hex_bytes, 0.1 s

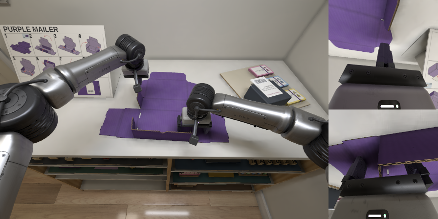R 111 508 302, 0 100 0, -100 0 2, 94. L -108 426 494, 1 97 26, -100 0 2, 0. Base. Head 1 52. Camera 523, 0 79 62, 100 0 0

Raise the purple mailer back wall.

8008008008008008000038337E78A480580080FFED800800800800800
